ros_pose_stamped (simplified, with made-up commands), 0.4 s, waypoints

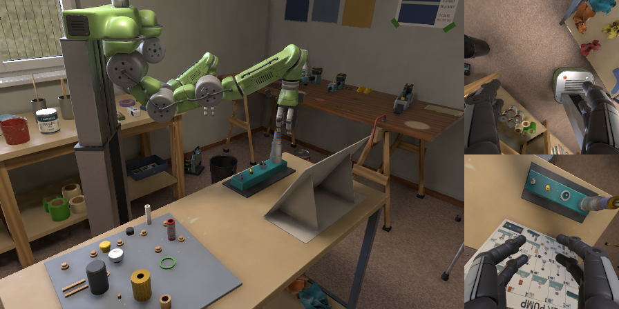R 641 -185 294, 1 0 -100, 42 91 0, 48, tips 19 -32 147, 18 32 146, -18 32 147, -18 -32 147. L 345 401 167, 0 0 -100, 0 -100 0, 126, tips 18 74 147, 18 -74 147, -18 -74 147, -18 74 147. Base. Camera 377 -1351 751, 5 90 -44, 100 -4 2
right_pose: {position: {x: 0.6412, y: -0.1852, z: 0.2936}, orientation: {x: 0.214, y: 0.977, z: 0.001, w: 0.004}}
right_gripper: {position: 0.0479}
right_thumb: {thumb_x: 0.0185, thumb_y: -0.0321, thumb_z: 0.1466}
right_index: {index_x: 0.0184, index_y: 0.0318, index_z: 0.1464}
right_middle: {middle_x: -0.0184, middle_y: 0.0316, middle_z: 0.1466}
right_ring: {ring_x: -0.0184, ring_y: -0.0317, ring_z: 0.1467}
left_pose: {position: {x: 0.3452, y: 0.4011, z: 0.1672}, orientation: {x: 1.000, y: 0.000, z: -0.001, w: 0.001}}
left_gripper: {position: 0.1261}
left_thumb: {thumb_x: 0.0184, thumb_y: 0.0740, thumb_z: 0.1466}
left_index: {index_x: 0.0184, index_y: -0.0741, index_z: 0.1465}
left_middle: {middle_x: -0.0184, middle_y: -0.0741, middle_z: 0.1465}
left_ring: {ring_x: -0.0184, ring_y: 0.0741, ring_z: 0.1465}
base: {forward: 0.0000, left: 0.0000, turn_left: 0.000}

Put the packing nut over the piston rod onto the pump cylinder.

right_pose: {position: {x: 0.5906, y: -0.3244, z: 0.2754}, orientation: {x: 0.048, y: 0.999, z: 0.001, w: 0.001}}
right_gripper: {position: 0.0480}
right_thumb: {thumb_x: 0.0185, thumb_y: -0.0322, thumb_z: 0.1465}
right_index: {index_x: 0.0184, index_y: 0.0319, index_z: 0.1463}
right_middle: {middle_x: -0.0184, middle_y: 0.0316, middle_z: 0.1465}
right_ring: {ring_x: -0.0184, ring_y: -0.0318, ring_z: 0.1466}
left_pose: {position: {x: 0.3453, y: 0.4008, z: 0.1674}, orientation: {x: 1.000, y: 0.000, z: -0.001, w: 0.000}}
